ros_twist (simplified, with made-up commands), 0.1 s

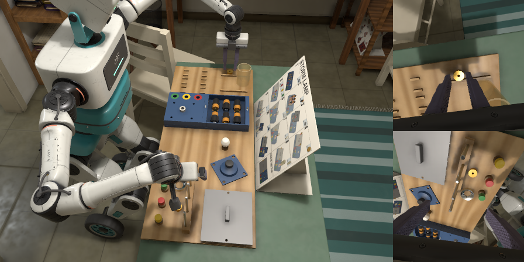R 438 -326 157, 1 47 -88, -98 -17 -11, 128. L 507 344 51, 0 1 -100, 100 9 0, 34. Base. Camera 604 -866 1049, -13 63 -77, 98 19 -2

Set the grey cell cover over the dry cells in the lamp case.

right_twist: {linear: {x: 0.053, y: 0.079, z: -0.022}, angular: {x: -0.36, y: 0.20, z: -0.02}}
right_gripper: {position: 0.128}
left_twist: {linear: {x: 0.000, y: 0.000, z: 0.000}, angular: {x: 0.00, y: 0.00, z: 0.00}}
left_gripper: {position: 0.034}
cmd_vel: {linear: {x: 0.000, y: 0.000}, angular: {z: 0.00}}
